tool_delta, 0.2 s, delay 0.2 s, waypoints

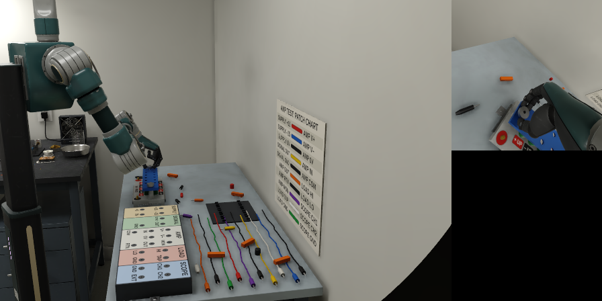R -321 536 1792, -1 100 0, 95 1 30, 23, tips 16 27 124, 24 65 126, 7 63 126, -10 43 56, -22 42 51. Base. Camera 627, 0 26 97, 100 1 0

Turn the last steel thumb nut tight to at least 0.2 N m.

R500502500500499406507t500498500i500503500m500505500r500499503l500499502 B500501500
